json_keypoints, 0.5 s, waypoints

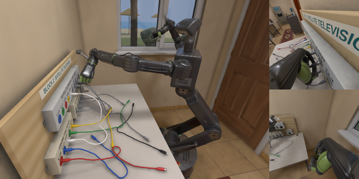R 319 -234 407, 4 57 -82, 100 -8 -1, 10, tips 17 29 106, 17 64 108, 6 43 74, -10 40 66, -22 39 60. L 638 437 200, 38 21 -90, 46 -89 -2, 1, tips 18 -36 106, 19 -57 108, 7 -45 62, -10 -43 55, -22 -42 50. Base. Camera 56 1074 574, 28 -85 -45, -94 -33 3
{"right": {"points": [314.5, -302.4, 505.9, 304.7, -233.1, 407.4, 334.1, -235.6, 407.1], "thumb": [17.3, 29.2, 106.2], "index": [17.5, 64.4, 108.2], "middle": [6.2, 43.2, 74.3], "ring": [-9.6, 39.9, 66.0], "little": [-21.7, 39.4, 59.6]}, "left": {"points": [592.1, 411.0, 307.7, 642.5, 427.6, 199.6, 632.9, 445.9, 199.9], "thumb": [17.5, -35.6, 105.9], "index": [18.9, -57.3, 108.0], "middle": [6.6, -45.4, 62.1], "ring": [-9.8, -43.3, 55.4], "little": [-21.8, -41.9, 50.3]}, "base": [0.0, 0.0, 0.000]}

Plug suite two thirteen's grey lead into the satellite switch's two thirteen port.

{"right": {"points": [316.0, -302.2, 505.4, 306.0, -232.5, 407.2, 335.0, -234.9, 406.8], "thumb": [17.3, 29.0, 106.3], "index": [17.3, 64.2, 108.1], "middle": [5.8, 43.5, 73.7], "ring": [-9.6, 39.9, 65.9], "little": [-21.5, 39.4, 59.7]}, "left": {"points": [594.4, 412.4, 312.6, 644.9, 428.8, 204.5, 635.8, 446.6, 204.8], "thumb": [21.3, -52.8, 95.9], "index": [22.8, -39.4, 95.2], "middle": [6.6, -44.7, 62.1], "ring": [-10.2, -43.8, 55.8], "little": [-21.1, -41.1, 51.0]}, "base": [-0.3, 0.7, 0.000]}
